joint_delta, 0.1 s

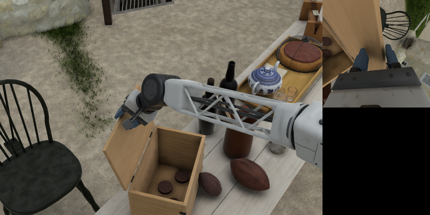R joints 60 33 -1 78 31 38 42, 624 -934 400, 55 -33 -76, 65 -40 65, 45. Camera 717 -112 1230, -18 -70 -69, -97 26 -2

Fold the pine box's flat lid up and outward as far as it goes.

R503487497504495512506540
